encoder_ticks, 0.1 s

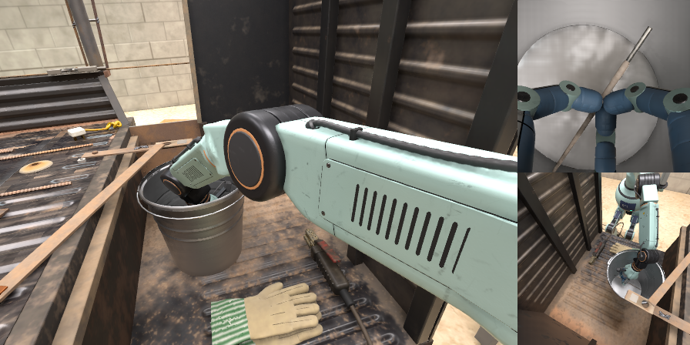R joints -22 71 39 -32 52 -142, 685 200 73, 26 -26 -93, -97 -7 -25, 1, tips 0 -10 132, 6 5 133, -5 5 133. Torso joints 21. Camera 59 235 593, 85 -22 -47, -28 -96 -5
1798,2857,2488,1689,2645,428,1,0,-10,132,6,5,133,-5,5,133,21

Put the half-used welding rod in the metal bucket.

1798,2859,2486,1688,2644,428,0,0,-3,127,-3,-2,124,5,-3,124,21
